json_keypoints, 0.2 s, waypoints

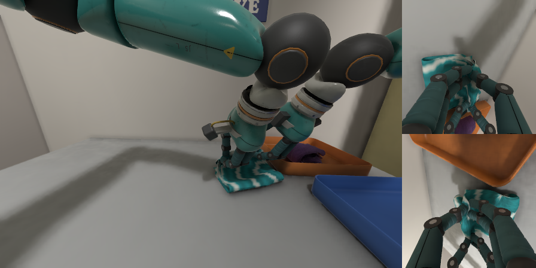R 544 -115 56, 44 33 -83, -77 -33 -54, 0, tips 0 -11 145, 12 7 146, -12 4 147. L 502 -26 56, 54 18 -82, 75 33 57, 0, tips 0 11 146, 12 -3 146, -12 -2 147. Base. Head 6 17. Camera 195 9 208, 95 10 -29, 10 -99 0
{"right": {"points": [491.2, -154.7, 155.6, 552.1, -111.3, 61.2, 536.7, -117.9, 50.3], "thumb": [0.0, -11.1, 145.5], "index": [11.5, 6.9, 146.2], "middle": [-11.5, 3.7, 146.9]}, "left": {"points": [436.6, -48.1, 154.2, 509.4, -23.0, 61.6, 494.4, -29.6, 50.1], "thumb": [0.0, 10.5, 145.7], "index": [11.5, -2.9, 146.1], "middle": [-11.5, -2.4, 147.1]}, "base": [0.0, 0.0, 0.000], "head": [0.102, 0.298]}

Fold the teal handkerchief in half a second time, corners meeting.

{"right": {"points": [493.1, -153.5, 154.6, 554.0, -110.1, 60.2, 538.6, -116.7, 49.4], "thumb": [0.0, 1.3, 139.8], "index": [11.5, -1.2, 142.7], "middle": [-11.5, -7.7, 142.2]}, "left": {"points": [437.5, -46.7, 152.1, 510.1, -20.8, 59.6, 495.1, -27.4, 48.1], "thumb": [0.0, -3.0, 139.7], "index": [11.5, 6.1, 141.8], "middle": [-11.5, 8.7, 142.0]}, "base": [-0.1, 0.0, 0.000]}
